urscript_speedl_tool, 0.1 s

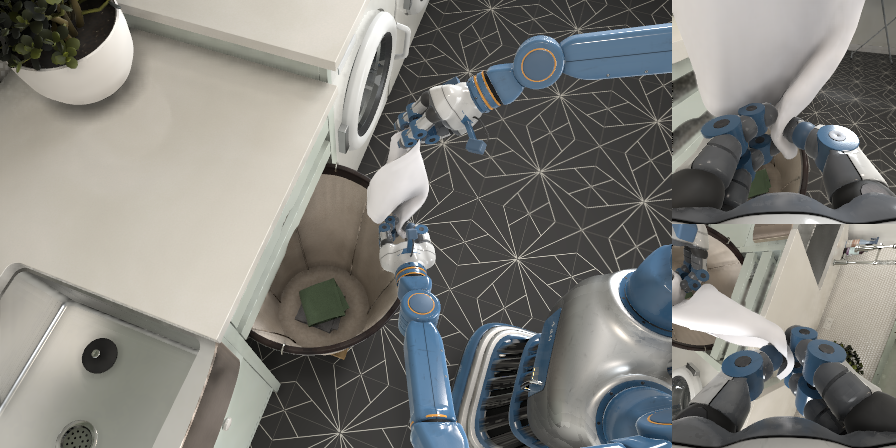R 98 750 519, -81 57 -16, -56 -82 -11, 0, tips 0 -7 116, 16 9 120, -19 7 119. L 97 1015 466, -6 34 94, 100 0 7, 2, tips 0 11 113, 16 -15 116, -18 -13 114. Camera 1898, -3 90 43, 100 4 0

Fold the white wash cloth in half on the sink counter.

speedl(in_tool([0.000, 0.000, 0.000, 0.00, 0.00, 0.00]), a=5) # right
rq_move(255) # right
set_thumb([0.000, 0.000, 0.000]) # right
set_index([0.000, 0.000, 0.000]) # right
set_middle([0.000, 0.000, 0.000]) # right
speedl(in_tool([0.000, 0.000, 0.000, 0.00, 0.00, 0.00]), a=5) # left
rq_move(255) # left
set_thumb([0.000, 0.000, 0.000]) # left
set_index([0.000, 0.000, 0.000]) # left
set_middle([0.000, 0.000, 0.000]) # left
